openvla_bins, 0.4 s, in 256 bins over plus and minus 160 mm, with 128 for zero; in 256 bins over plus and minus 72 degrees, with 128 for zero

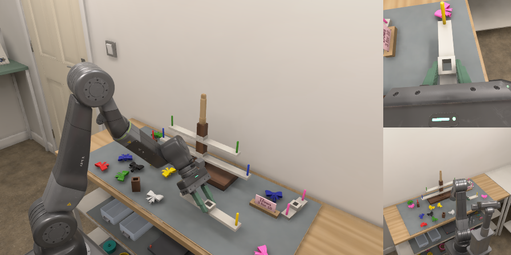R 56 265 960, 50 86 -6, -67 34 -66, 34. Base. Camera 773, 2 -88 -48

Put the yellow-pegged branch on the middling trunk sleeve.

128 34 116 128 128 128 59 128 128 128
